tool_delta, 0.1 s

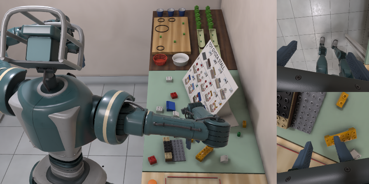R 177 1165 977, 0 100 -1, 78 1 62, 48. L -373 904 1286, 0 100 0, 93 0 -38, 110. Base. Camera 1257, -4 65 76, 100 6 0

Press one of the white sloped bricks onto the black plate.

R459531508500500465500 L500500500
